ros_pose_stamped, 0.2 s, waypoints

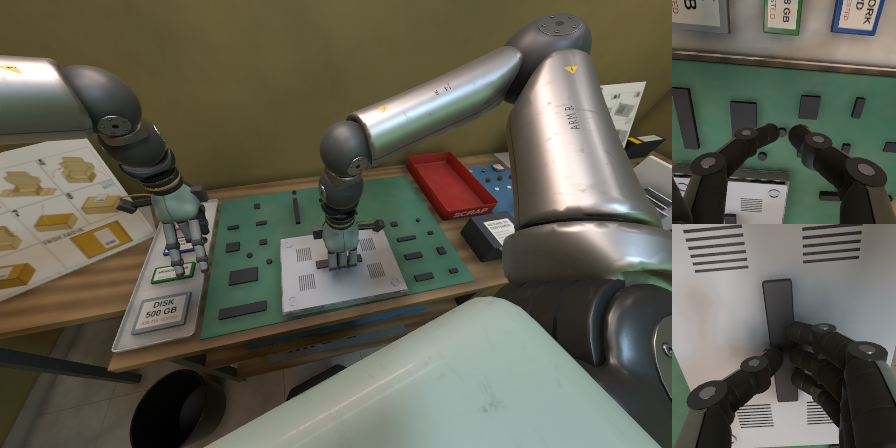R 390 -165 63, 1 0 -100, -97 24 -1, 4, tips 0 -10 145, 23 12 147, 0 12 147, -23 12 146. L 542 114 133, 0 0 -100, 98 -22 0, 7, tips 0 13 145, 23 -103 129, 0 -11 147, -23 -103 129. Base. Head -25 50. Camera 125 -33 549, 58 -27 -77, -42 -91 0
right_pose: {position: {x: 0.3903, y: -0.1655, z: 0.0625}, orientation: {x: -0.615, y: 0.789, z: -0.002, w: 0.002}}
right_gripper: {position: 0.0041}
right_thumb: {thumb_x: 0.0000, thumb_y: -0.0099, thumb_z: 0.1452}
right_index: {index_x: 0.0230, index_y: 0.0119, index_z: 0.1466}
right_middle: {middle_x: 0.0000, middle_y: 0.0119, middle_z: 0.1468}
right_ring: {ring_x: -0.0230, ring_y: 0.0121, ring_z: 0.1464}
left_pose: {position: {x: 0.5424, y: 0.1142, z: 0.1334}, orientation: {x: 0.781, y: 0.624, z: 0.002, w: 0.000}}
left_gripper: {position: 0.0066}
left_thumb: {thumb_x: 0.0000, thumb_y: 0.0130, thumb_z: 0.1448}
left_index: {index_x: 0.0230, index_y: -0.1027, index_z: 0.1290}
left_middle: {middle_x: 0.0000, middle_y: -0.0113, middle_z: 0.1466}
left_ring: {ring_x: -0.0230, ring_y: -0.1026, ring_z: 0.1290}
base: {forward: 0.0000, left: 0.0000, turn_left: 0.000}
head: {pan: -0.435, tilt: 0.871}

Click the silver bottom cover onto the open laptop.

right_pose: {position: {x: 0.3904, y: -0.1658, z: 0.0557}, orientation: {x: -0.616, y: 0.787, z: 0.000, w: -0.001}}
right_gripper: {position: 0.0000}
right_thumb: {thumb_x: 0.0000, thumb_y: 0.0012, thumb_z: 0.1402}
right_index: {index_x: 0.0230, index_y: 0.0065, index_z: 0.1446}
right_middle: {middle_x: 0.0000, middle_y: 0.0059, middle_z: 0.1444}
right_ring: {ring_x: -0.0230, ring_y: 0.0068, ring_z: 0.1443}
left_pose: {position: {x: 0.5417, y: 0.1137, z: 0.1337}, orientation: {x: 0.781, y: 0.624, z: 0.002, w: 0.000}}
left_gripper: {position: 0.0063}
left_thumb: {thumb_x: 0.0000, thumb_y: 0.0130, thumb_z: 0.1447}
left_index: {index_x: 0.0230, index_y: -0.1028, index_z: 0.1290}
left_middle: {middle_x: 0.0000, middle_y: -0.0111, middle_z: 0.1466}
left_ring: {ring_x: -0.0230, ring_y: -0.1027, ring_z: 0.1289}
base: {forward: 0.0000, left: -0.0001, turn_left: 0.001}
head: {pan: -0.432, tilt: 0.871}
